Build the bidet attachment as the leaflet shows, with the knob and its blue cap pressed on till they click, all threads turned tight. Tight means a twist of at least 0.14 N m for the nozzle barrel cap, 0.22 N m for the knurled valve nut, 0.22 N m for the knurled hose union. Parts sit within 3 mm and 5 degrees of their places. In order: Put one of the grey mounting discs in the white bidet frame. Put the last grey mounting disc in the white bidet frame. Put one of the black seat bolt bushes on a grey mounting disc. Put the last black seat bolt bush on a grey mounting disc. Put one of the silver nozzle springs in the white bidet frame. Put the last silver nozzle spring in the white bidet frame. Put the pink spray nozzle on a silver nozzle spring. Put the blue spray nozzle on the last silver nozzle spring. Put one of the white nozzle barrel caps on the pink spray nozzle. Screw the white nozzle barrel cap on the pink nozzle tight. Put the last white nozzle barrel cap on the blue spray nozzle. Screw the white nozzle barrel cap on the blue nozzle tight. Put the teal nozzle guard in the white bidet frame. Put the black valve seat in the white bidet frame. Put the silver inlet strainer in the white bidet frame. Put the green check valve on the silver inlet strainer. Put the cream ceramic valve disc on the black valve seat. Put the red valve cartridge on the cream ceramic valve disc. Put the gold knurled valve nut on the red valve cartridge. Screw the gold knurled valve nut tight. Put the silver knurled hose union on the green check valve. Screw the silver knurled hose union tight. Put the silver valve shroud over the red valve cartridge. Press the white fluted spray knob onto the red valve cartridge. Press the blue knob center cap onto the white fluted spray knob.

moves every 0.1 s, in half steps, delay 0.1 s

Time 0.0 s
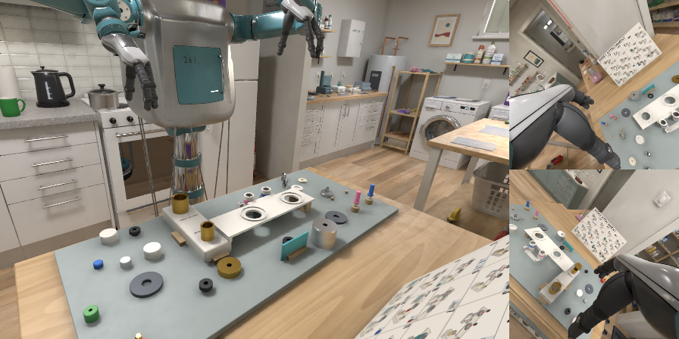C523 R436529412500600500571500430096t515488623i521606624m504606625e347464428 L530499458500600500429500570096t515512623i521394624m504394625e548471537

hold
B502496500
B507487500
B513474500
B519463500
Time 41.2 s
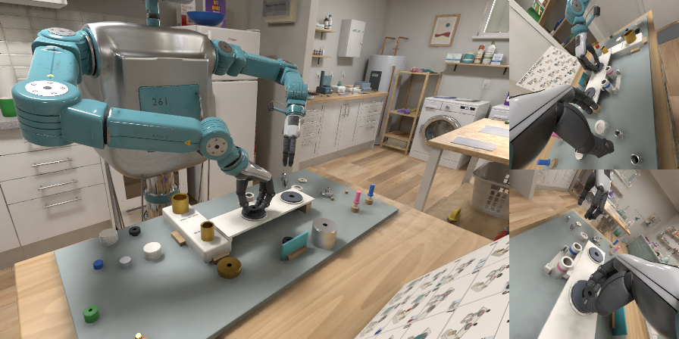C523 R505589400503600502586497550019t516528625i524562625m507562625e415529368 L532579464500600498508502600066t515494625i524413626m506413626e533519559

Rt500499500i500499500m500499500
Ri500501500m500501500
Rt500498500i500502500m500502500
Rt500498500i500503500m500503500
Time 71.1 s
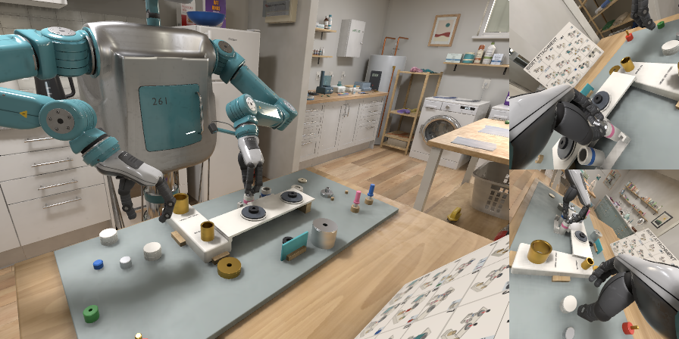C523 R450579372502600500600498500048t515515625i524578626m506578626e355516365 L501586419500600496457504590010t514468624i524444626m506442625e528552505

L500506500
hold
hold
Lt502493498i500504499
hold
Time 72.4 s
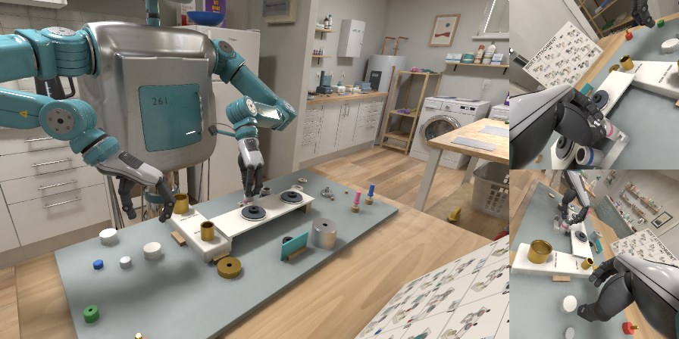C523 R450579372502600500600498500048t515515625i524578626m506578626e355516365 L501587419500600496457504590015t514470624i524441626m506439625e527553506

Lt501503500
hold
hold
Li499500500
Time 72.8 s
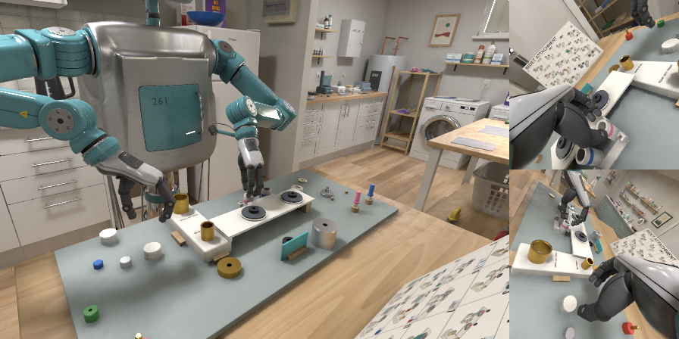C523 R450579372502600500600498500048t515515625i524578626m506578626e355516365 L501587419500600496457504590026t515474624i524433625m506433625e527553506

hold
L500498500
L500494500
L506486500e510488499
L516478502
L535476505500498500500
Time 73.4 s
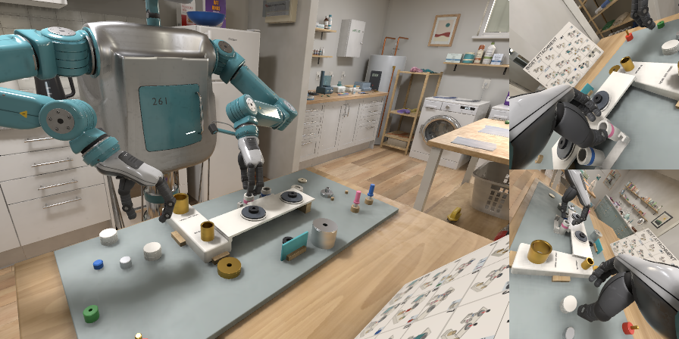C523 R450579372502600500600498500048t515515625i524578626m506578626e355516365 L501585419500600496457504590027t515474624i523433625m506433625e528552505

L558480508
L578484511500498500500
L590486513499496499500
L597488514
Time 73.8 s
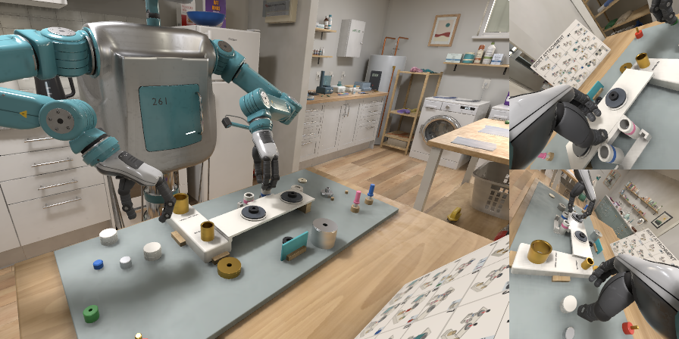C523 R450579372502600500600498500048t515515625i524578626m506578626e355516365 L513581420500600496456504590027t515474624i523433625m506433625e533547510

L597490514500498500500
L599492513500496500500
L597494511
L596498513500496497500e512474521
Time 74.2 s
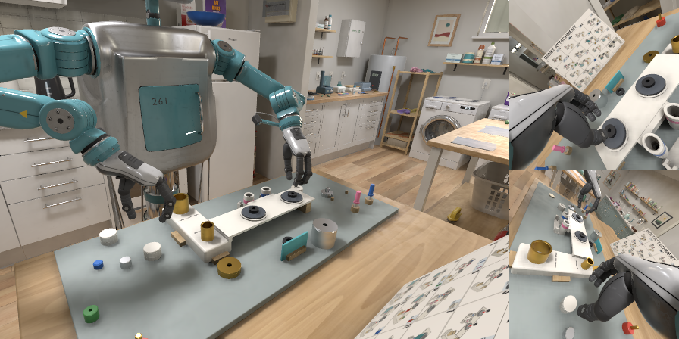C523 R450579372502600500600498500048t515515625i524578626m506578626e355516365 L534579423500600496454504589027t515474624i523433625m506433625e536541518

L597498514
L597500514500496500500
L597502514500496500500
L596504513
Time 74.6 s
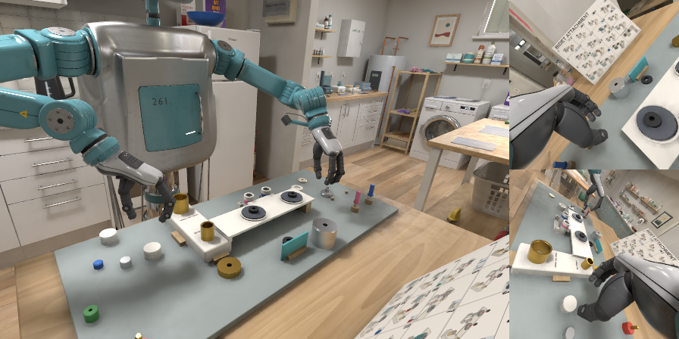C523 R450579372502600500600498500048t515515625i524578626m506578626e355516365 L555578426501600496452504588027t515474624i523433625m506433625e539536522

L596508513499496499500
L582512510
L564518508500498497500
L537518506
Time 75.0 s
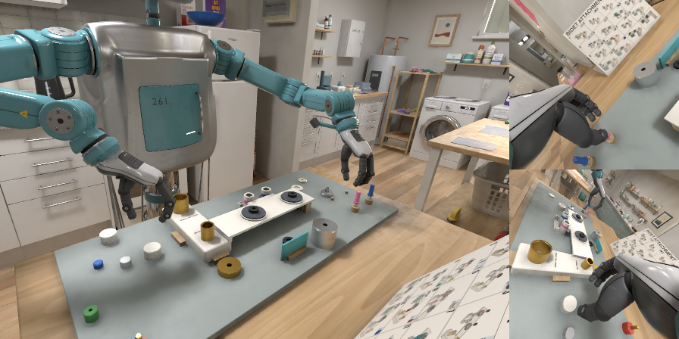C523 R450579372502600500600498500048t515515625i524578626m506578626e355516365 L576580428501600496450504587027t515474624i523433625m506433625e539535520

L513516502
L503512500
L500506500
hold
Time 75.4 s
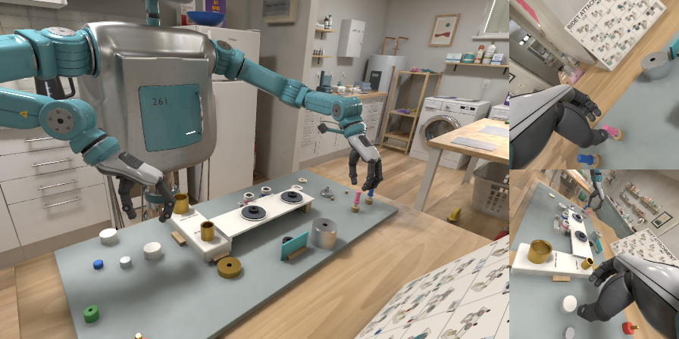C523 R450579372502600500600498500048t515515625i524578626m506578626e355516365 L581584429502600496450505586027t515474624i523433625m506433625e539535518

hold
hold
L500508500
L499518501
L497520500
